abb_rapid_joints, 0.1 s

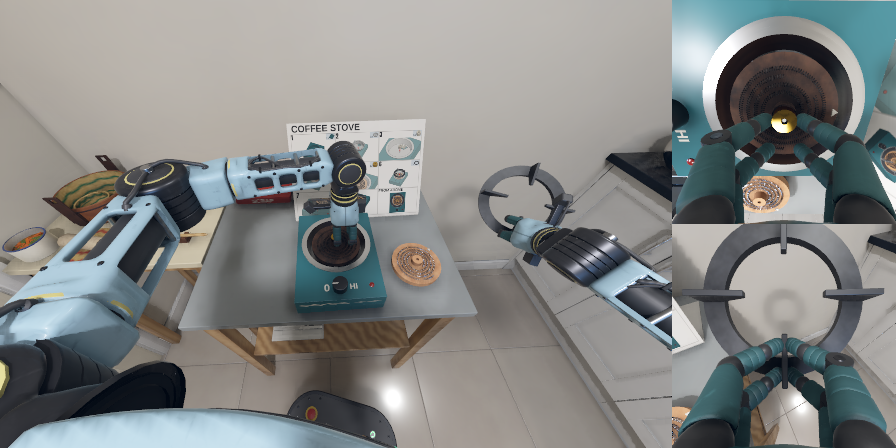R joints 41 69 -49 120 26 -62 155, 579 -321 149, 81 -13 -58, -16 -99 0, 0, tips 18 -7 130, 19 8 131, -19 8 130, -19 -7 130. L joints 84 29 -88 91 84 -89 -101, 497 90 96, 1 0 -100, 95 31 1, 23, tips 19 19 132, 19 -20 131, -19 -18 131, -19 19 131. Torso joints 711. Base. Head 14 48. Camera 131 18 559, 65 16 -75, 24 -97 0
T_ROB_R: MoveAbsJ [41.3,69.4,-49.5,119.8,25.9,-62.2,154.9], vmax, fine, tool0;
T_ROB_R: g_MoveTo 0.0;
T_ROB_R: Set_thumb [18.5,-6.7,130.1];
T_ROB_R: Set_index [18.6,8.1,130.6];
T_ROB_R: Set_middle [-18.6,7.9,130.2];
T_ROB_R: Set_ring [-18.6,-6.8,130.1];
T_ROB_L: MoveAbsJ [84.1,29.3,-87.9,90.8,84.4,-88.7,-100.7], vmax, fine, tool0;
T_ROB_L: g_MoveTo 22.8;
T_ROB_L: Set_thumb [18.6,19.5,131.6];
T_ROB_L: Set_index [18.6,-19.6,131.5];
T_ROB_L: Set_middle [-18.6,-18.0,131.1];
T_ROB_L: Set_ring [-18.6,19.0,130.8];
Set_torso [711.1];
Set_base [0.0,0.0,0.0];
Set_head [14.0,48.0];

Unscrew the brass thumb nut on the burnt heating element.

T_ROB_R: MoveAbsJ [41.2,69.5,-49.4,120.1,25.4,-62.1,155.3], vmax, fine, tool0;
T_ROB_R: g_MoveTo 0.3;
T_ROB_R: Set_thumb [18.5,23.4,109.1];
T_ROB_R: Set_index [18.6,-35.9,86.6];
T_ROB_R: Set_middle [-18.6,-34.4,90.6];
T_ROB_R: Set_ring [-18.6,35.6,89.8];
T_ROB_L: MoveAbsJ [84.1,29.5,-87.9,91.0,84.4,-88.7,-100.6], vmax, fine, tool0;
T_ROB_L: g_MoveTo 22.4;
T_ROB_L: Set_thumb [18.6,19.9,130.2];
T_ROB_L: Set_index [18.6,-19.2,131.2];
T_ROB_L: Set_middle [-18.6,-13.0,131.1];
T_ROB_L: Set_ring [-18.6,14.9,130.8];
